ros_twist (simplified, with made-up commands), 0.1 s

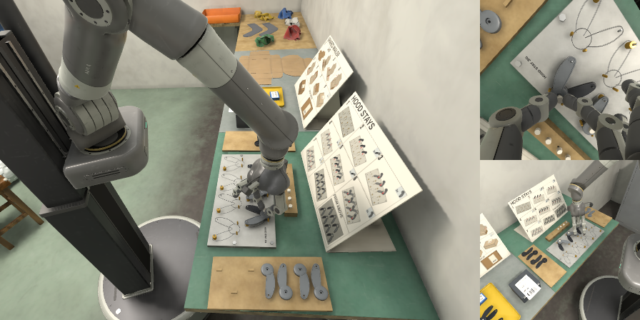R 470 -248 861, -10 -3 -99, -44 90 1, 7, tips 0 -16 176, 30 100 174, 0 14 178, -30 101 174. Base. Camera 307 -674 1485, 16 71 -68, 96 -27 -6

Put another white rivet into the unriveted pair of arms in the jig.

twist: {linear: {x: 0.004, y: 0.002, z: -0.016}, angular: {x: 0.00, y: 0.00, z: 0.00}}
gripper: {position: 0.000}
thumb: {thumb_x: 0.000, thumb_y: 0.000, thumb_z: 0.000}
index: {index_x: 0.000, index_y: 0.000, index_z: 0.000}
middle: {middle_x: 0.000, middle_y: 0.000, middle_z: 0.000}
ring: {ring_x: 0.000, ring_y: 0.000, ring_z: 0.000}
cmd_vel: {linear: {x: 0.000, y: 0.000}, angular: {z: 0.00}}
